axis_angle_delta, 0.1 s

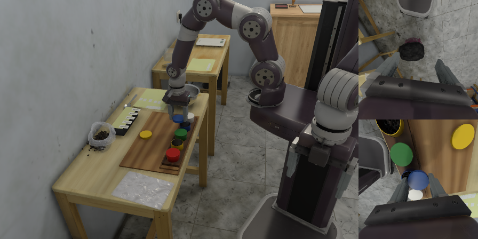R 152 -519 80, 1 0 -100, 36 -93 0, 52. L 404 90 280, 0 0 -100, 0 100 0, 94. Base. Camera 934 162 755, -63 -55 -55, -63 77 -4

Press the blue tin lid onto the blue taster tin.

right position: -4.3 1.3 -0.1; rotation: -0.02 0.08 -1.00 6.0; gripper: 4.2
left position: 0.0 0.0 0.0; rotation: -0.23 -0.97 -0.07 0.1
base: 0.0 0.0 0.0
